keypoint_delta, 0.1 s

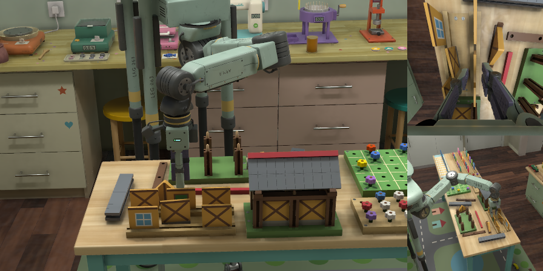R -80 722 1354, 0 100 0, 0 0 100, 28. Base. Camera 831, -1 41 91, 100 3 0

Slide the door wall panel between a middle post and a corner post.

R500515500
